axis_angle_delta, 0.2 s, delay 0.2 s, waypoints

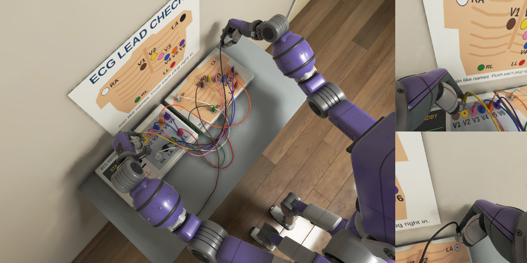R 743 -292 152, 26 47 -84, 89 -46 2, 1, tips 14 35 124, 16 58 125, 7 45 63, -10 43 56. L 726 190 150, 4 -53 -84, -100 -7 0, 1, tips 13 -34 124, 17 -56 126, 7 -45 63, -10 -43 56. Base. Camera 401 243 1054, 20 -21 -96, -75 -66 -1

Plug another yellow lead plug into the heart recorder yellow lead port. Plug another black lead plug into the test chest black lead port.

right position: 0.1 0.0 -1.3; rotation: -0.77 0.21 0.60 0.4; gripper: 0.0; thumb: 0.2 0.7 -0.2; index: 0.1 -0.7 -0.3; middle: 0.0 0.0 0.1; ring: 0.0 0.0 0.0
left position: 0.2 -0.1 -0.9; rotation: 0.65 0.38 -0.66 0.6; gripper: 0.0; thumb: 0.2 -1.1 -0.3; index: 0.1 0.9 -0.3; middle: 0.0 0.0 0.0; ring: 0.0 0.0 0.0
base: 0.0 0.0 0.0
